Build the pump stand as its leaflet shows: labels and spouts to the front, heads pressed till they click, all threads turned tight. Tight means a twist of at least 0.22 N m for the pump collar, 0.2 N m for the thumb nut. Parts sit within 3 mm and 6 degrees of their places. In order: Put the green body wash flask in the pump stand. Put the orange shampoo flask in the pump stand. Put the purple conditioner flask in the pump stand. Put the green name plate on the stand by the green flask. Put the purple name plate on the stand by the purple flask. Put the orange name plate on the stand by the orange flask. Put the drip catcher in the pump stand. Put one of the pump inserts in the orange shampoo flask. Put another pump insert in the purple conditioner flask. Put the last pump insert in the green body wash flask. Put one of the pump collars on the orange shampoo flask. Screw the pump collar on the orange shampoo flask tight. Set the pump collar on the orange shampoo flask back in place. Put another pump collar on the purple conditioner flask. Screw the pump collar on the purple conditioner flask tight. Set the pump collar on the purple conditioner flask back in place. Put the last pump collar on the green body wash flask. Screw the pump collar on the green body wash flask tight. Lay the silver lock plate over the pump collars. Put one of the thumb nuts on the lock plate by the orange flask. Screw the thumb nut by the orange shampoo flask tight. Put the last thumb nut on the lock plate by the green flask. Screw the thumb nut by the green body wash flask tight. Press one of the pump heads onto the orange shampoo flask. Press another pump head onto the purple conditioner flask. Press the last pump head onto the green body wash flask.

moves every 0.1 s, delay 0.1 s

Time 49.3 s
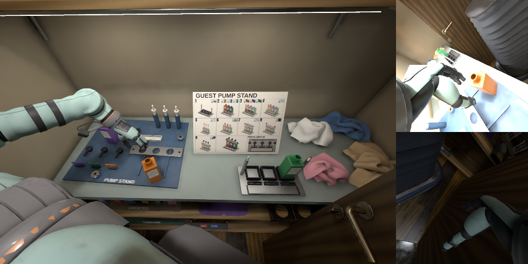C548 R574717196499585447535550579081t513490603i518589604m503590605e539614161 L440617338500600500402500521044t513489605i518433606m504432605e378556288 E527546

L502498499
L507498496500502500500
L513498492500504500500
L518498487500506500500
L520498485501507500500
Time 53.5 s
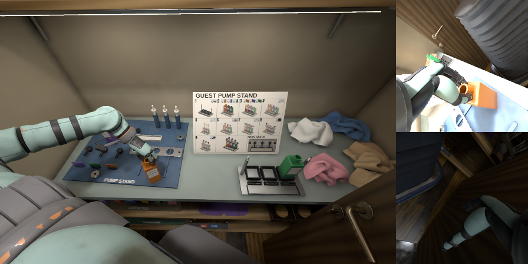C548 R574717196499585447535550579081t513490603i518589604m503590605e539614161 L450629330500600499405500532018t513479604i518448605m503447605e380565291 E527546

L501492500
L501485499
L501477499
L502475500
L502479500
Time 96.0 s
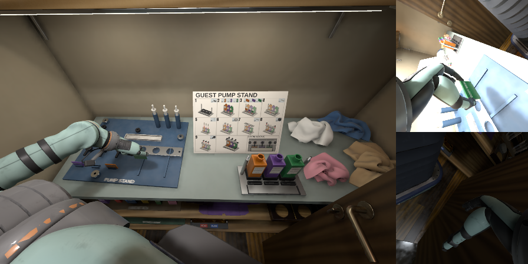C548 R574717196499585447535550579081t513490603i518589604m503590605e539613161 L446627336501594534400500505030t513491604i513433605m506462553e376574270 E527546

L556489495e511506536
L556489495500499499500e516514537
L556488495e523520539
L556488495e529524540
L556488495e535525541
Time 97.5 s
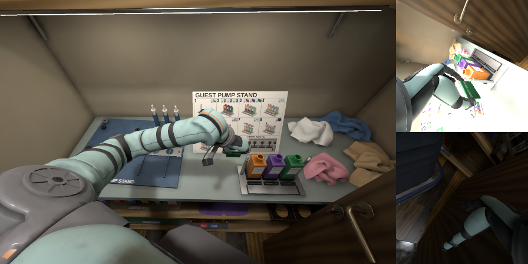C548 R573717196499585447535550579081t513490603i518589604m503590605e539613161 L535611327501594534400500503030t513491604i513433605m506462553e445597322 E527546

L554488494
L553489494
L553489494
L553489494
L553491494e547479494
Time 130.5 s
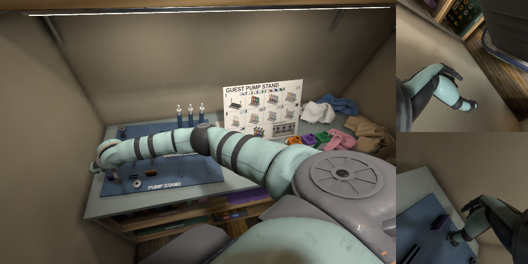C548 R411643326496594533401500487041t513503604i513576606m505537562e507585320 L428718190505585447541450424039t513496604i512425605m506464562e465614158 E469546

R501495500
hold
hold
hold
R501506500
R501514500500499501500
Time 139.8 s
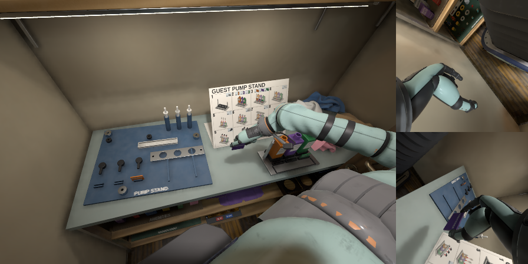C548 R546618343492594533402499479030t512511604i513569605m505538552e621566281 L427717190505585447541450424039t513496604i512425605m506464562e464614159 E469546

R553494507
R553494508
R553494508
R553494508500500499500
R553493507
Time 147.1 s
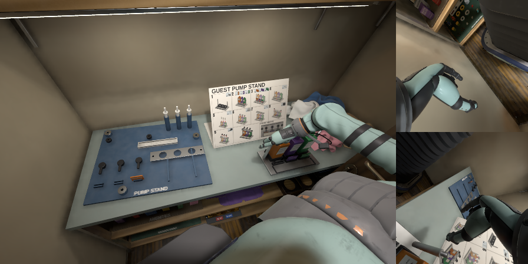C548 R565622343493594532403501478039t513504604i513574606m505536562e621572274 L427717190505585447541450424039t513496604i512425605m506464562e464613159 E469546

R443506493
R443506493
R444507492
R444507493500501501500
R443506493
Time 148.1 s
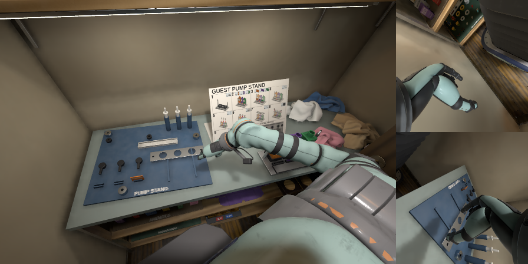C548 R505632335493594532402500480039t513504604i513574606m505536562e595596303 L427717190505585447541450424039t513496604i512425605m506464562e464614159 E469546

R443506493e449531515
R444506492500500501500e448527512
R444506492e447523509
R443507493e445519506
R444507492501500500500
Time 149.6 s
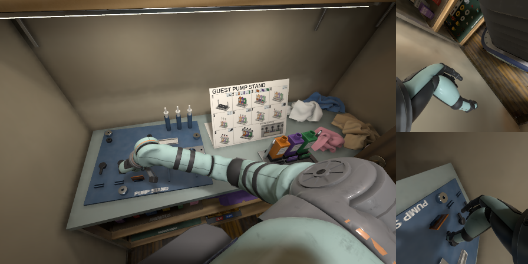C548 R438642325494594533402500482039t513504604i513574606m505536562e534612309 L428717190505585447541450424039t513496604i512425605m506464562e465614159 E469546

hold
hold
hold
R502499500
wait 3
R501506500500501500500t500498500i500502500
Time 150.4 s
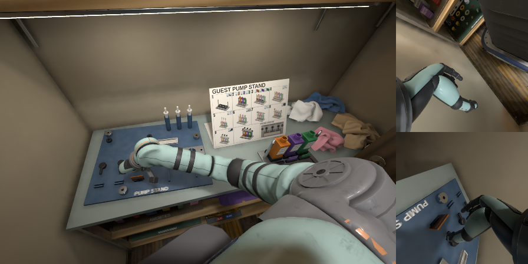C548 R438642325494594533402500482039t513504604i513574606m505536562e534612309 L428717190505585447541450424039t513496604i512425605m506464562e465614159 E469546

R501515500
R501520500
R501521500
R501518500
R501514499
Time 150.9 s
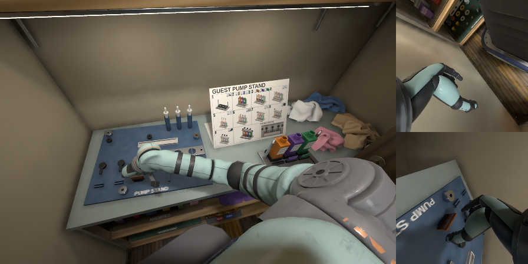C548 R438651325494594533402500482041t513502604i513576606m505536562e535614306 L428717190505585447541450424039t513496604i512425605m506464562e465614159 E469546

R501508500
R501503500
R501501500
hold
hold
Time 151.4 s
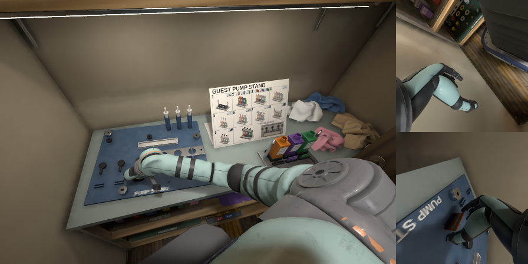C548 R438655325494594533402500482041t513502604i513576606m505536562e535614305 L428717190505585447541450424039t513496604i512425605m506464562e465614159 E469546

hold
Rt500505500i500496500
hold
Rt500505500i500496500
Rt500504500i500496500
Rt500504500i500496500
Rt500504500i500496500
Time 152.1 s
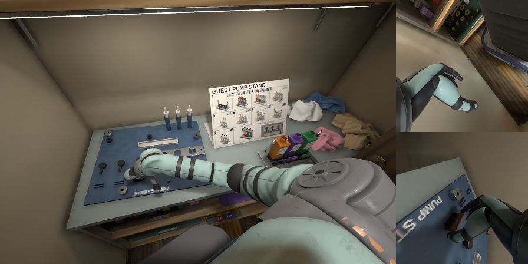C548 R438655325494594533402500482033t513508604i513570606m505536562e535614305 L428717190505585447541450424039t513496604i512425605m506464562e465614159 E469546

Rt500499500i500499500
Rt500503500i500497500
Rt500508500i500492500m500500498
Ri501492499m500500497
Rt501509499i501492499
Ri501492499m500500497
hold
Rt500509499m500500497
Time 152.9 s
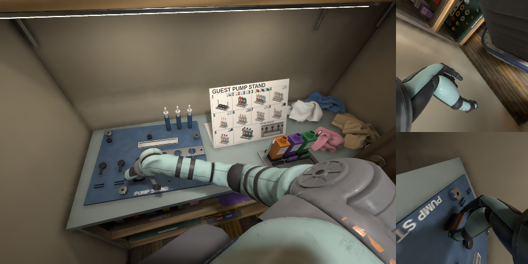C548 R438655325494594533402500482030t513510604i513568605m505536558e535614305 L428717190505585447541450424039t513496604i512425605m506464562e465614159 E469546

hold
hold
Rm500500498
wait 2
R500494500m500501499
R500488500
R501483500
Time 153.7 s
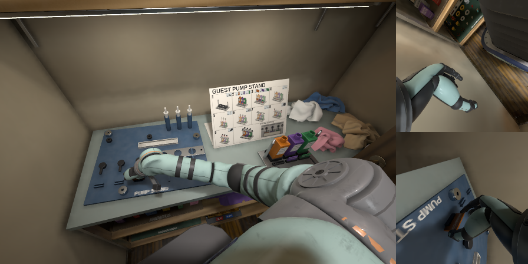C548 R438654325494594533402500482030t513510604i513568605m505537554e535614306 L428717190505585447541450424039t513496604i512425605m506464562e465614159 E469546

R501480500
R500482500e499500500
R500487500e498500499
R500492500
R500495500
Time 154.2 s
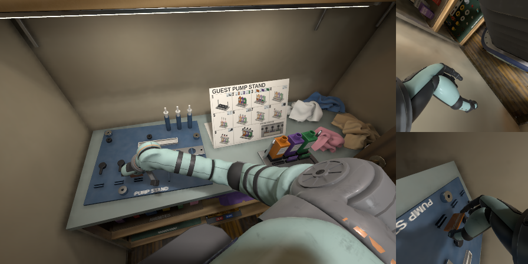C548 R438646325494594533402500482030t513510604i513568605m505537554e534613307 L428717190505585447541450424039t513496604i512425605m506464562e465614159 E469546

hold
R501498500
hold
hold
R501489500
R504479500
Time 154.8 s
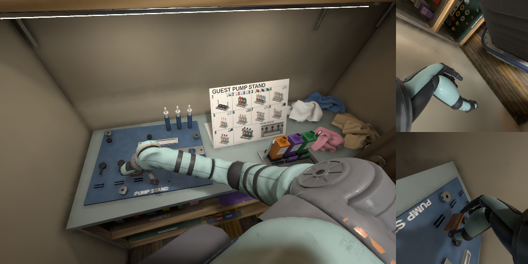C548 R438645325494594533402500482030t513510604i513568605m505537554e534613307 L428718190505585447541450424039t513496604i512425605m506464562e465614159 E469546

R514472501
R526468503
R539474505
R549483507500500500500
R554489507
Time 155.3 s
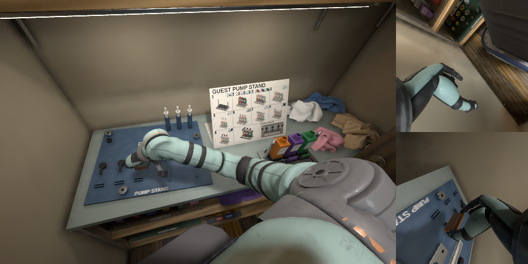C548 R452631327494594534402500482030t513510604i513568605m505537554e548611311 L428718190505585447541450424039t513496604i512425605m506464562e465614159 E469546

R555492507
R554493507499499500500e552492496
R554492507e552489493
R554492507e553484492
R554492507500500499500e553479489
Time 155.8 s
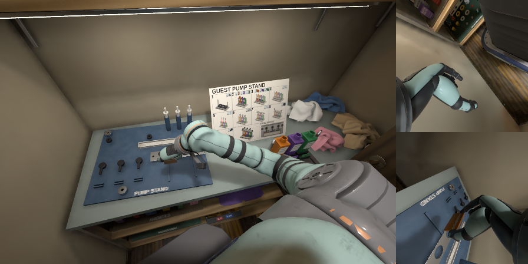C548 R481626331492594533402499481030t513510604i513568605m505537554e577606309 L428717190505585447541450424039t513496604i512425605m506464562e465614158 E469546

R554492508e552475485
R554492508500499499500e550472482
R554493507e548471478
R554493507e544470474
R553492508e539469471
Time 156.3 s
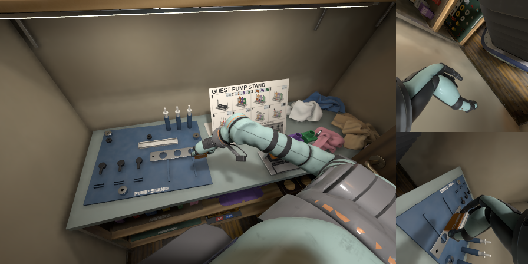C548 R510622335492594534402499480030t513510604i513568605m505537554e603591297 L427717190505585447541450424039t513496604i512425605m506464562e464613158 E469546

R553491508500500500500e534471468
R554492507e528475466
R554493507500499499500e522480467
R553492508e516484470
R553492509e512488472
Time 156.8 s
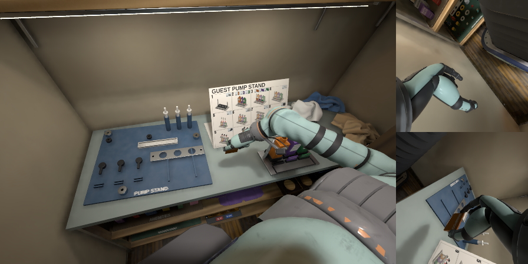C548 R540618338492594533402499479030t513510604i513568605m505537554e617579280 L427717190505585447541450424039t513496604i512425605m506464562e464613159 E469546

R554492508t501508499m500501499
R554492508500500499500
R554492508
R554493508
R553496508500500499500
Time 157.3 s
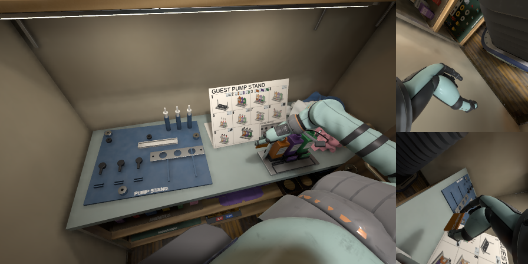C548 R569615342491594533402499478030t513510604i513568605m505538553e621574269 L427717190505585447541450424039t513496604i512425605m506464562e464614159 E469546

R552502508
R547515507
R539528507500500499500
R526541505
R514549502
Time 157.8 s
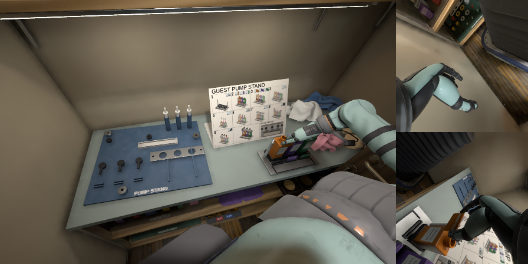C548 R594623346491594533403499477030t513510604i513568605m505538553e620578269 L427717190505585447541450424039t513496604i512425605m506464562e464614159 E469546

R505548501
R500544500
R499533500
R499520500
R499510499
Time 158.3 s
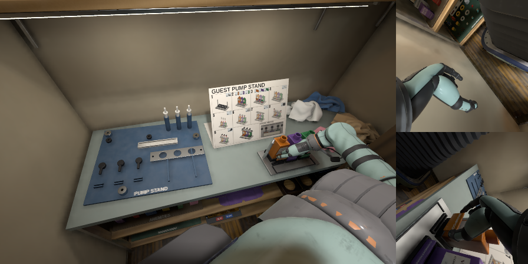C548 R596646346491594533403499477030t513510604i513568605m505538553e614590270 L427717190505585447541450424039t513496604i512425605m506464562e464614159 E469546

R499505500
hold
hold
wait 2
R498499500
R497499500
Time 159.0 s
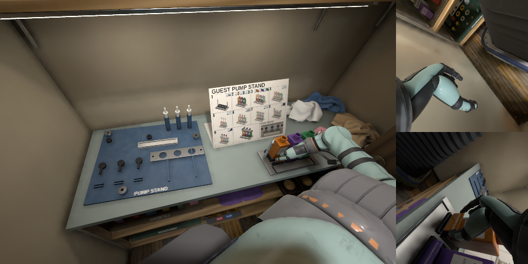C548 R596648346492594533403500477030t513510604i513568605m505538553e613591270 L427717190505585447541450424039t513496604i512425605m506464562e464614159 E469546

hold
hold
hold
R499500502501500496500
R499502503501499492500
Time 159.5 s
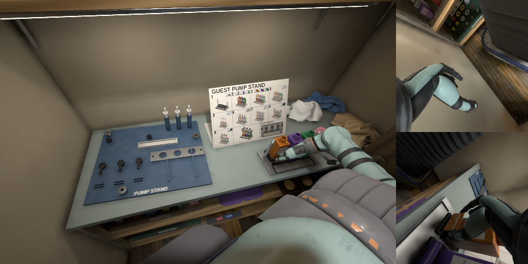C548 R596649347494594534403502478030t513510604i513568605m505538553e613591270 L427717190505585447541450424039t513496604i512425605m506464562e464614159 E469546

R498504502502499490500
R497504501502500491500
R497503500501500495500
R498503499
R497502499
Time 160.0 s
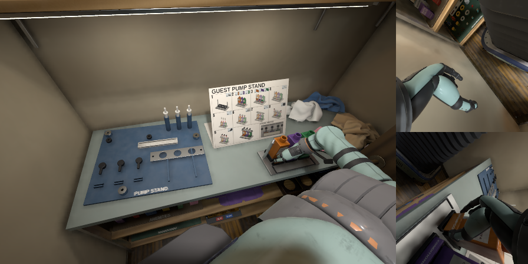C548 R596651347505593536404514477030t513510604i513568605m505538553e613591269 L427717190505585447541450424039t513496604i512425605m506464562e464614159 E469546

R495500500
R495498500500500501500
R497498500499500503500
R499500500498500506500
R501501501498500509500
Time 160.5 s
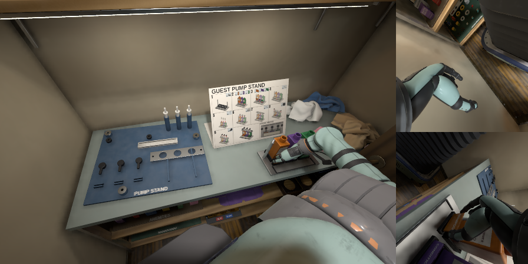C548 R595652347500594535403509477031t513509604i513567605m505538553e612592270 L427717190505585447541450424039t513496604i512425605m506464562e464614159 E469546

R502502501498500508500
R502503501499500506500
R501503501
R500502500
hold
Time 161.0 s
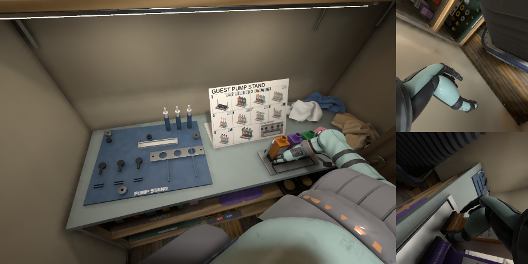C548 R596654347491594533403499477031t513509604i513567605m505538553e611594272 L427717190505585447541450424039t513496604i512425605m506464562e464614159 E469546

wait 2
Rt501505500i500496500
R498498500500499500500t500499500i500499500
Ri500501500
R498499501t500498500i500502500
Rt500498500i500502500
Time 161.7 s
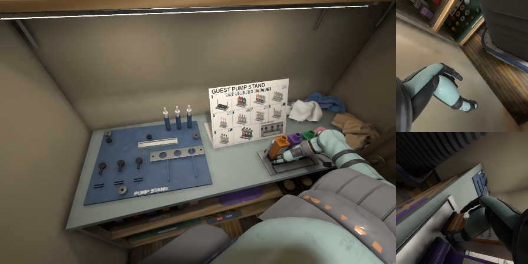C548 R595654347491594533403499476034t513508604i513569605m505538553e611594273 L427717190505585447541450424039t513496604i512425605m506464562e464614159 E469546

R498498500t500497500i500503500
R499496500t500496500i500505500m500499504
R499494500500501500500t500497500m500498506
R499492500t500499500m500499506
R499491499m500500505
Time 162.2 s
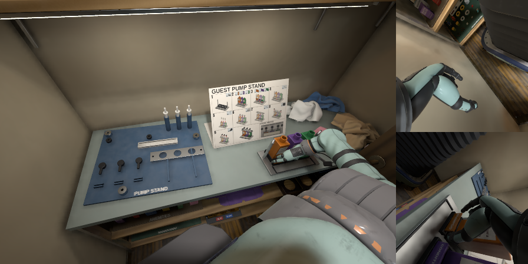C548 R595652347491594533403499477039t513504604i513574605m505536558e612593272 L427717190505585447541450424039t513496604i512425605m506464562e464614159 E469546

R500489496m500500504
R500486494
R500484496
R499483499
R499483500499500500500
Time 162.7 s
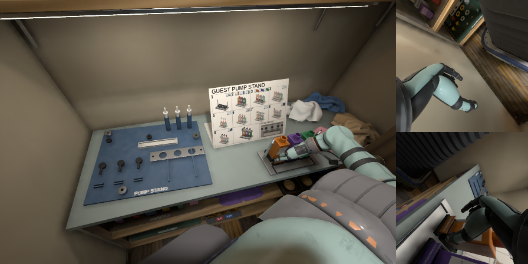C548 R596645345492594533403499477039t513504604i513575605m505536562e615589269 L427717190505585447541450424039t513496604i512425605m506464562e464614159 E469546

R499483500
R499488500
hold
hold
R498499501
hold
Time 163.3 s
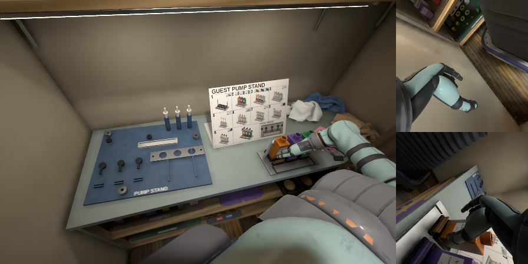C548 R596641345491594533403499477039t513504604i513575605m505536562e616586269 L427717190505585447541450424039t513496604i512425605m506464562e464614159 E469546

Rt500499501i501502500m500500504
Rt500494501i503507501m499504520
Rt500489500i505509500m499524537
Rt500488499i505510499m500544536
Rt500492498i504508498m501546521
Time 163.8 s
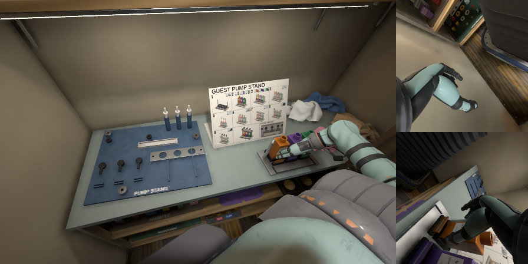C548 R596641345491594533403499477058t513495605i517583606m504548593e616586269 L427717190505585447541450424039t513496604i512425605m506464562e464614159 E469546

hold
Rm501515500
hold
hold
hold
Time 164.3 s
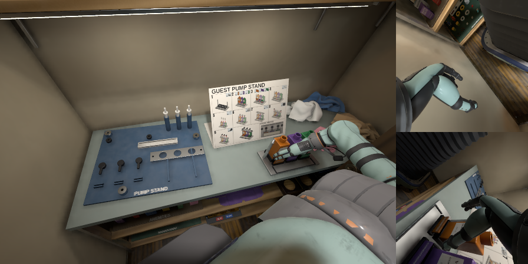C548 R596641345491594533403499477081t513490603i520588605m506590605e616586269 L427717190505585447541450424039t513496604i512425605m506464562e464614159 E469546

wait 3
R499490500t500509502i500496501m500496500
R498479500t500515502i500490501m500490500
R496466500500501500500t500515501i500489500m500488500
R491457502500502500500t500511500m500488500
R480458504499506500500t500510499i501492499m500488500
